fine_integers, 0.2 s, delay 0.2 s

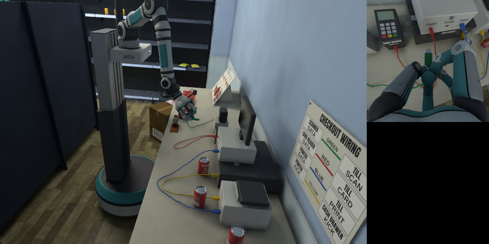R 528 -389 192, 64 -30 -71, -74 -48 -46, 16, tips 0 16 121, 19 -10 106, 7 7 134, 13 -18 89, -7 -2 133. Base. Camera 533 -1520 760, -5 88 -46, 100 8 5
52835,-38901,19195,-23553,15391,-11481,1575,0,1584,12082,1889,-1015,10615,657,700,13387,1336,-1771,8904,-682,-241,13319,0,0,0

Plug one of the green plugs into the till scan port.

53861,-41836,18885,-26493,15548,-10319,1245,0,1795,11889,1886,-1019,10542,-398,-10,12469,1240,-1646,9300,354,305,12398,4,-1,-1
